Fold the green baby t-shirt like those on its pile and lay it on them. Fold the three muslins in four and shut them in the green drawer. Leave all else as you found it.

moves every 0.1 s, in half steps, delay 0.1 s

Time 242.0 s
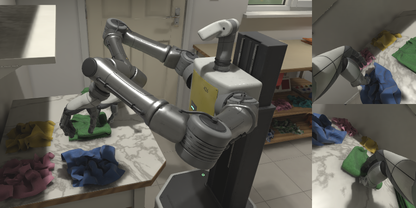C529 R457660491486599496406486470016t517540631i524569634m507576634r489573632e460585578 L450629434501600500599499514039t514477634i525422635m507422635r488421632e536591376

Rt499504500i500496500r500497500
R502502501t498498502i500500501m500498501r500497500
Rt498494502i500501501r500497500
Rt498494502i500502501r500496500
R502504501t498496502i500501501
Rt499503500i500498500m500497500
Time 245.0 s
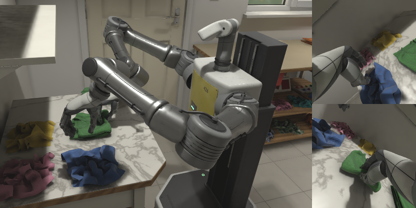C529 R458655491482598494406481470000t518548631i525563635m507565634r489561631e461583579 L450629434501600500599499514039t514477634i525422635m507422635r488421632e536591376

R502468501497500510500t501513494
R499468502497500510500t501513494
R496470499497500510500t501513494
R493470500497500510500t501513494
R492472501497500510500t501513494
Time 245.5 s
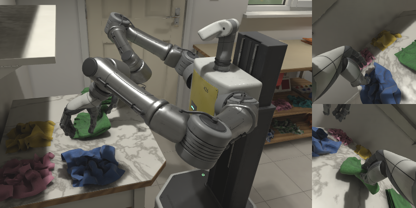C529 R457648491474596492408473470000t518548631i525563635m507565634r489560631e463578580 L450629434500600500599499514039t514477634i525422635m507422635r488421632e536591376

R490474500497500508500t501513494
R492478501497500508500t501513494
R494484501t501513494
R497490500t501513494
R500496500499500502500t501513494
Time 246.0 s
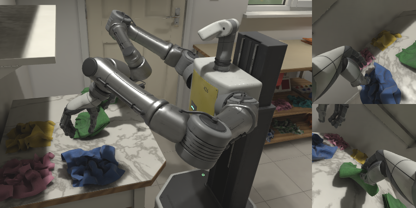C529 R454642491468594490410466471000t518548631i525563635m507565634r489560631e464576581 L450629434501600500599499514039t514477634i525422635m507422635r488421632e536591376

R502498501t501513494
Rt501513494
Rt501513494
Rt501513494
Rt501513494
Rt501513494
Rt501513494
R500498500t501513494
R498494499t501513494
R496488499500500503500t501513494
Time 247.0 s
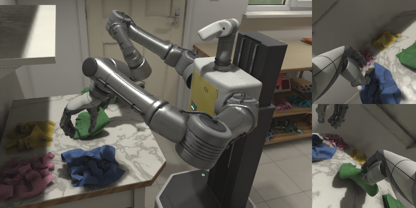C529 R454642491468594489411466471000t518548631i525563635m507565634r489560631e464576581 L450629434500600500599499514039t514477634i525422635m507422635r488421632e536591376

R491480498498500506500t501513494
R487472497497500508500t501513494
R482468497498500509500t501513494
R482464497497500510500t501513494
R484464498497500510500t501513494
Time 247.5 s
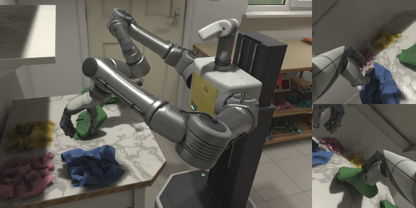C529 R450636490462592488413461472000t518548631i525563635m507565634r489560631e465574582 L450629434500600500599499514039t514477634i525422635m507422635r488421632e536591376

R487464500497500510500t501513494
R490464500497500510500t501513494
R493462502496502509500t501513494
R494460505498502506500t501513494
R496460509499500504500t501513494
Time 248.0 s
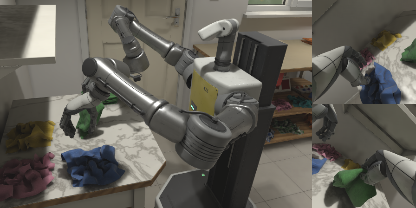C529 R446627490455588486416453474000t518548631i525563635m507564634r489560631e468571584 L450629434501600500599499514039t514477634i525422635m507422635r488421632e536591376

R495458514499500504500t501513494
R493458520498500506500t501513494e518484529
R493460522498500506500t501513494
R493464525t501513494
R493470525499500504500t501513495
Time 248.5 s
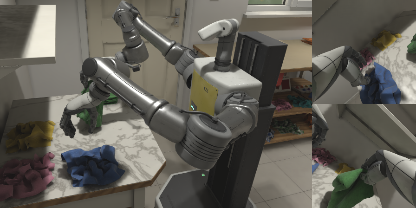C529 R444616494451586485418449474000t518548631i525563635m507564634r489560631e472567591 L450629434500600500599499514039t514477634i525422635m507422635r488421632e536591376

R492478527499500504500t501513495
R495484526t501513494
R495486529t501513494m499495498
R494490531t501513494i498488496r500499500
R493492535t501513494
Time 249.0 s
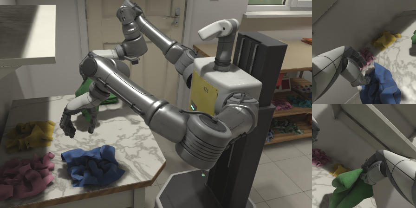C529 R442612500449585484419447474000t518548631i525563635m506564634r489560631e476567599 L450629434501600500599499514039t514477634i525422635m507422635r488421632e536591376

R494492538t501513495
R495490539t501514495
R496492542t501514494
R494492544t501514494
R494494544t501514494m500496499r500499500
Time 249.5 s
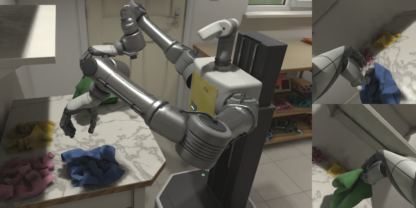C529 R440610511450585485419447474000t518548632i525563635m506563634r489559631e481569611 L450629434501600500599499514039t514477634i525422635m507422635r488421632e536591376

R494494544t501514494
R494494544t501514494i498487496
R494496544t501515493
R496496542t501515493i497487495m500496498
R496496542t501516493
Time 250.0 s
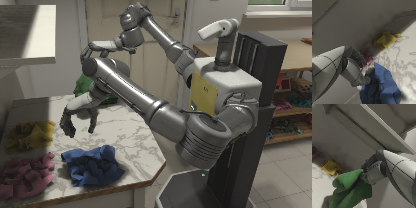C529 R438609523450585484419447474000t518548632i525562636m506563634r489559631e489574625 L450629434501600500599499514039t514477634i525422635m507422635r488421632e536591376

R497496540t501516493m500496498
R497498540t501516494
R495498539t501515494
R495498539t501515494
R495498539t501515493i498486495r500499500
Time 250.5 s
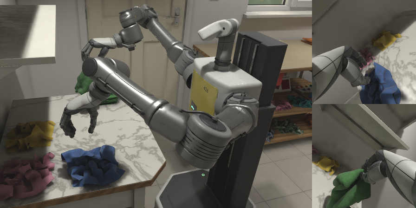C529 R436609532450585484419447474000t518548632i525563636m506562634r489559631e496577632 L450629434501600500599499514039t514477634i525422635m507422635r488421632e536591375

R497498540t501515493
R497498540t501515493
R497498540t501515493m500496499
R496498538t501516493
R498498536t501516493
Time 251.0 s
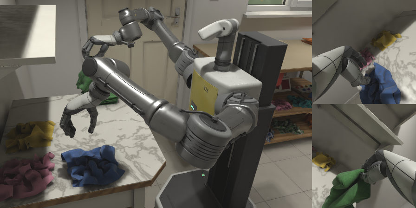C529 R435609543450585484419447474000t518548632i525563636m506562634r489558631e505581641 L450629434501600500599499514039t514477634i525422635m507422635r488421632e536591376

R497498533t501516493m500496498
R498496529t501516493
R500498520t501516493
R503498510t501516493
R502498504t501516493
